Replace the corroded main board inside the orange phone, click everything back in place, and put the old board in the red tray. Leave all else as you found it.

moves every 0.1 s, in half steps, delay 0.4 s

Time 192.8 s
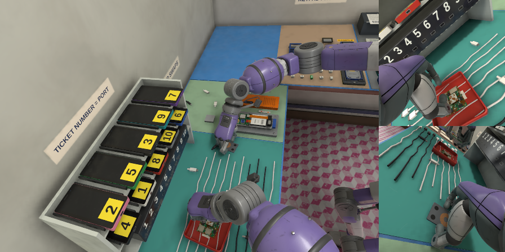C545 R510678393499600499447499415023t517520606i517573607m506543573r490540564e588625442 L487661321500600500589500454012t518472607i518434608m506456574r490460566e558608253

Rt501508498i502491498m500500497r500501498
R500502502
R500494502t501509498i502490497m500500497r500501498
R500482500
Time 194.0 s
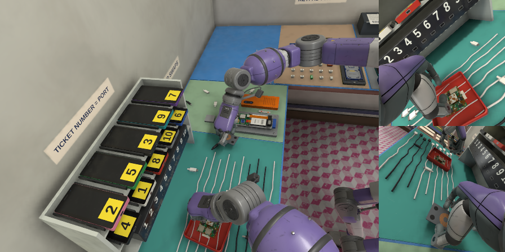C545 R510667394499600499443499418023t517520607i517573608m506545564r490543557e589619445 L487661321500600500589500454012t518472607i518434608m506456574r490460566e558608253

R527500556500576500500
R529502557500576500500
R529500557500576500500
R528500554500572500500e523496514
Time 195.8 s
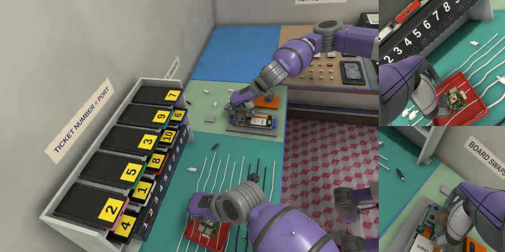C545 R524668422499600501405499531023t517520607i517572608m506545564r490543557e609617461 L487661321500600500589500454012t518472607i518434608m506456574r490460566e558608253

R500510500
R500512500
R500514500
R500514502
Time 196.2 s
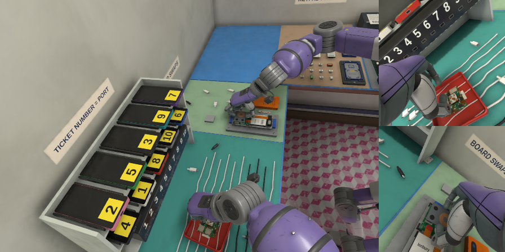C545 R524670422499600501405499530023t517520607i517572608m506545564r490543557e609617461 L487661321500600500589500454012t518472607i518434608m506456574r490460566e558608253

Rt499510498m500501499r500500499
hold
hold
R500506502t499508498i501492498
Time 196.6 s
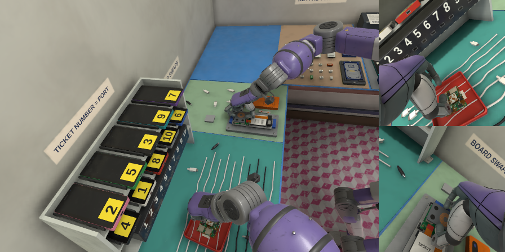C545 R525670422498600500405498530024t517520606i517573607m506545564r490543557e609618461 L488661321500600500589500454012t518472607i518434608m506456574r490460566e558608253

R500502502t500503500i500497500
Rt500499500i500501500
R500500502t499499500
R500490502t499498500i500503500
R500476500t500498500
R508470502t500499500i499503500m500499504r500499504
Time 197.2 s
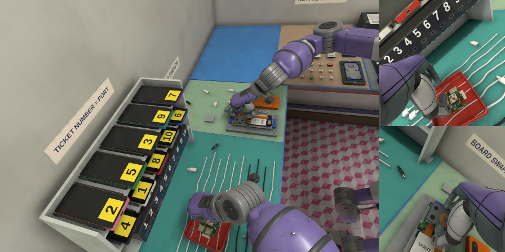C545 R525670422499600500405499530024t517520607i517573607m506546563r490543556e609618461 L487661321500600500589500454012t518472607i518434608m506456574r490460566e558608253

R521476507m500498507r500499505
R547486518500500502500m500498507r500499505e546484524
R569494528501500504500m500500506r500499505e570482532
R590500535t499499500m500500504r500499505
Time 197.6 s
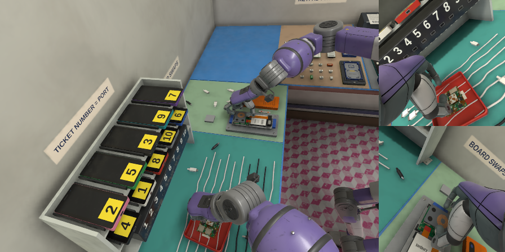C545 R525667423499600500405499530028t517518606i517575607m506545563r490543556e609617461 L487661321500600500589500454012t518472607i518434608m506456574r490460566e558608253

R594502538501502502500m500500503r500499504
R579506532501502502500
R554512522m500500501
R528522511
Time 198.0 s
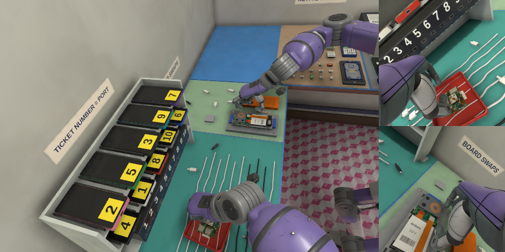C545 R535664427497600501405496530028t517518606i516577607m506544572r490541563e618614465 L487661321500600500589500454012t518472607i518434608m506456574r490460566e558608253

R511528505500500500500
R502522500
hold
hold
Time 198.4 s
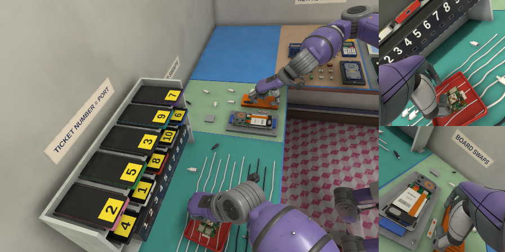C545 R550666433495600502405495531028t516517607i516577607m506543574r490541566e636612470 L487661321500600500589500454012t518472607i518434608m506456574r490460566e558608253

hold
R500512500t500498501i500502501
R500522500500498500500
R502530500t500498501
R500528500
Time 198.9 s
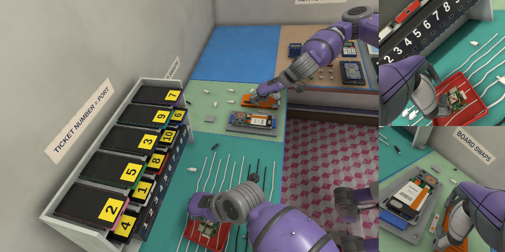C545 R551670433495600502405495531028t516517607i516577607m506543574r490541566e637613470 L487661321500600500589500454012t518472607i518434608m506456574r490460566e558608253

R500524500
R500518500
hold
R500504500
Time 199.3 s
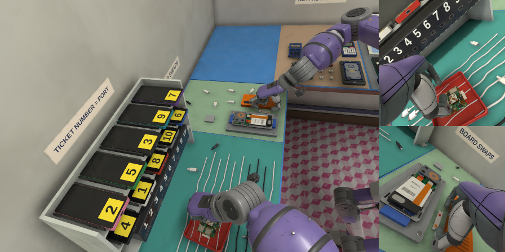C545 R551674433495600502405495530031t516515608i516579608m506543574r490541566e637614470 L487661321500600500589500454012t518472607i518434608m506456574r490460566e558608253

hold
hold
Rt501505499i501495500
R500502500
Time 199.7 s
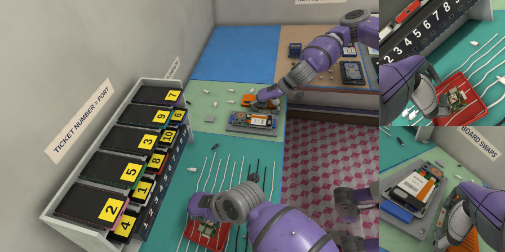C545 R551677433495600502405495530031t516514608i516579608m506543574r490541566e637615469 L487661321500600500589500454012t518472607i518434608m506456574r490460566e558608253

Ri500497499
Rt500502499i500497499
Rt500503499i500496499
Rt500507499i501492498m500500497r500500497
Rt501510498i502490497
Rm500500497r500500497
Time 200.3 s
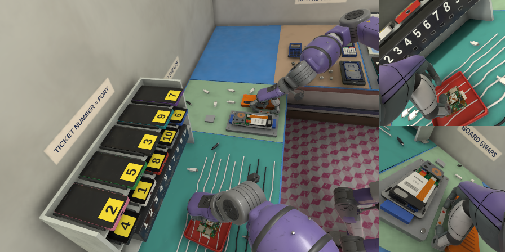C545 R551677433495600502405495530026t516518607i517575608m506543574r490541566e637615469 L487661321500600500589500454012t518472607i518434608m506456574r490460566e558608253

R500500502i501489496m500500497r500500497
R500490500m500500497
R500476500m500500497r500500497
R500452500
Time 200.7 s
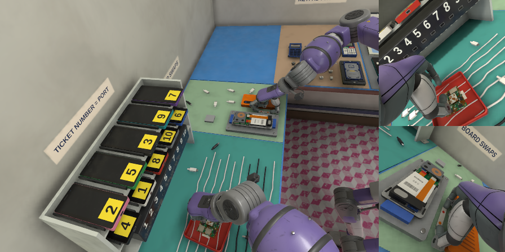C545 R551677433495600502405495530026t516518607i517574608m506543572r490541564e637615469 L487661321500600500589500454012t518472607i518434608m506456574r490460566e558608253

R498434500500496500500t500511497i502490497m500500497r500501497
R491442494500480500500
R483462487500462498500m500500497r500501498e500478502
R473482483500442498500
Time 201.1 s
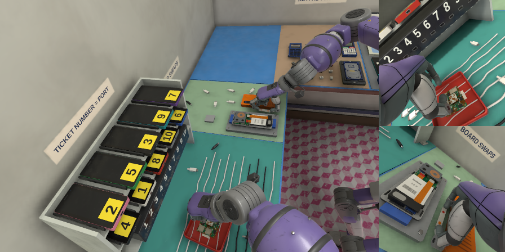C545 R551674433495600502405495530026t517518607i516574608m506544568r490541560e637615470 L487661321500600500589500454012t518472607i518434608m506456574r490460566e558608253

R468494480500426498500m500501498r500501499
R465500477501420496500
R463500474500416498500
R463500474500416498500
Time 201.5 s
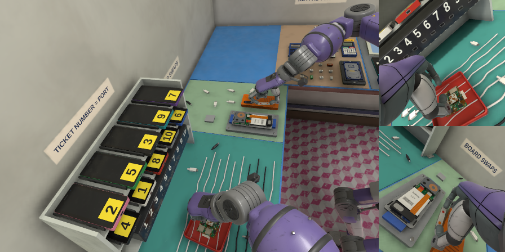C545 R548664431495600501401495511026t517518607i517574608m506544564r490542557e638610470 L487661321500600500589500454012t518472607i518434608m506456574r490460566e558608253

R463500474500418498500
R463500474502418499500
R465500475502420499500
R471500476500428498500e418512465
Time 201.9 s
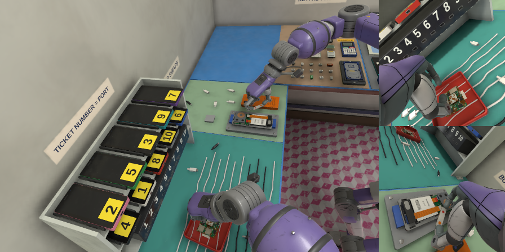C545 R541664426497600500411498455026t517518607i517574608m506545563r490543556e632610469 L487661321500600500589500454012t518472607i518434608m506456574r490460566e558608253

R478506482500444498500e434502469
R486516490500466500500e458508477
R493526496502484500500e481512487
R500520500
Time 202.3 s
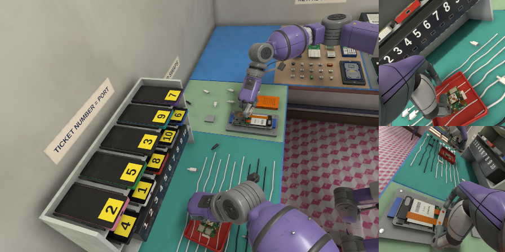C545 R534663421499600500449499414026t517518607i517574608m506545563r490543556e616613465 L487661321500600500589500454012t518472607i518434608m506456574r490460566e558608253

hold
R500502500500500500500
hold
hold
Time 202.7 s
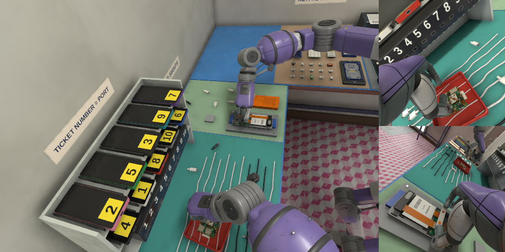C545 R531667419500600500469500405026t517518607i517574608m506545563r490543556e607615460 L487661321500600500589500454012t518472607i518434608m506456574r490460566e558608253

R500502502500502500500
R501506504
R501510504
R500510502
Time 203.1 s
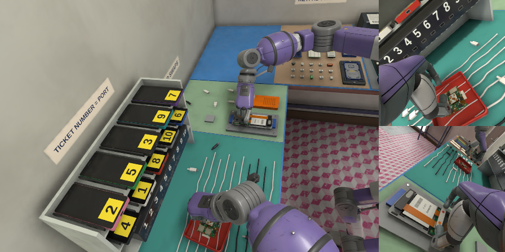C545 R531668419500600500470500405026t517518607i517574608m506545563r490543556e606615459 L487661321500600500589500454012t518472607i518434608m506456574r490460566e558608253

R498510500
R500510500
R502510500
R502512500
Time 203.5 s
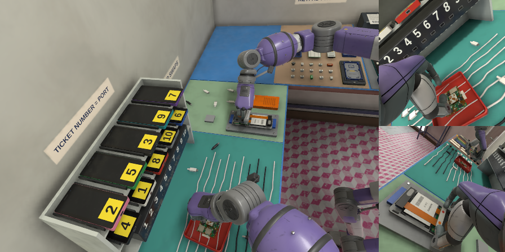C545 R531669420500600500469500405026t517518607i517574608m506545563r490543556e607616460 L487661321500600500589500454012t518472607i518434608m506456574r490460566e558608253

hold
R502512500
hold
hold
R502514500t500515496i502484495
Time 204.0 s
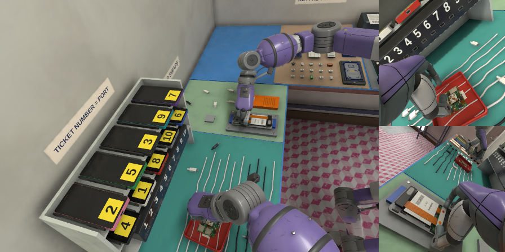C545 R531670420499600500469500405026t516519607i517575608m506545563r490543556e607617459 L487661321500600500589500454012t518472607i518434608m506456574r490460566e558608253

R501518502t501518494i503481493
R501520502t501519494
R502522500
hold
R504522501
hold
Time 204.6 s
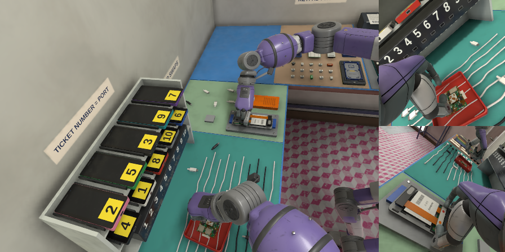C545 R531670420499600500469499405026t517519607i517575608m506545563r490543556e607617459 L487661321500600500589500454012t518472607i518434608m506456574r490460566e558608253

hold
R504512501t501510498i501489497
R504504501t500499500i500499500
R502502500t499499500i500501500
R502500500t500498500i500502500
R502492500t500497501i500503500
R502482500t500497502i500503501
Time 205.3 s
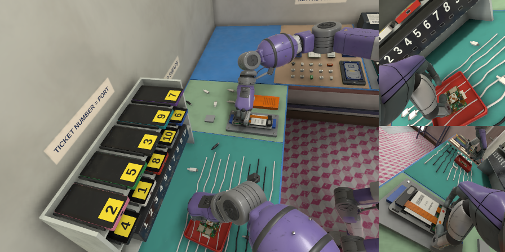C545 R531670420499600500468500405026t517519607i517575608m506545563r490543556e607617459 L487661321500600500589500454012t518472607i518434608m506456574r490460566e558608253

R500466500i499502501m500499503r500499503
R500458500m500499507r500499505
R498460500m500498507r500499505
R500472500t499499499i499500500m500500506r500499505
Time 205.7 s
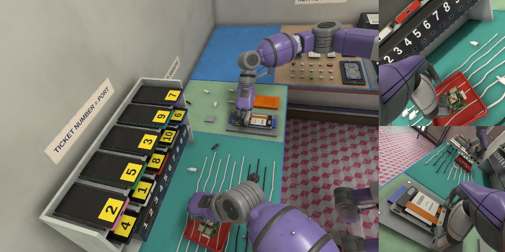C545 R531670420500600500469500405029t516517607i517577608m506545563r490543556e607617460 L487661321500600500589500454012t518472607i518434608m506456574r490460566e558608253

R500484500m500501505r500499505
hold
hold
hold
